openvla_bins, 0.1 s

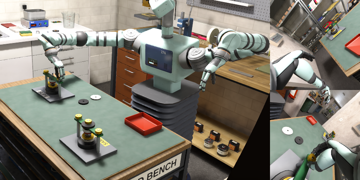R -390 -64 1679, -7 92 40, 64 34 -69, 20, tips 14 23 104, 20 57 105, 5 56 105. L 296 -20 1325, -7 92 40, 64 -26 72, 81, tips 13 10 103, 18 -89 104, 3 -90 105. Camera 767, 7 -92 -40

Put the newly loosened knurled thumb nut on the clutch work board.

128 128 128 129 119 125 17 128 128 128 128 128 128 128 128 128 128 128 128 128 128 128 255 128 128 128 128 128 128 128 128 128
